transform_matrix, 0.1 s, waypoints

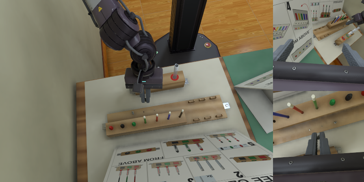R 500 -298 827, 31 -5 -95, -15 -99 0, 5. L 401 180 999, 55 -66 -51, -59 -74 33, 110. Base. Camera 740 -288 1426, -41 -6 -91, 9 99 -11
right matrix: 0.938 -0.152 0.311 0.500 -0.145 -0.988 -0.048 -0.298 0.315 0.000 -0.949 0.827; gripper: 0.005
left matrix: 0.592 -0.590 0.549 0.401 -0.119 -0.737 -0.665 0.180 0.797 0.328 -0.507 0.999; gripper: 0.110
base: 0.000 0.000 0.000

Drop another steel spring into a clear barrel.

right matrix: 0.946 -0.091 0.311 0.433 -0.087 -0.996 -0.026 -0.256 0.312 -0.002 -0.950 0.901; gripper: 0.000
left matrix: 0.589 -0.603 0.538 0.401 -0.129 -0.728 -0.674 0.180 0.798 0.327 -0.506 0.999
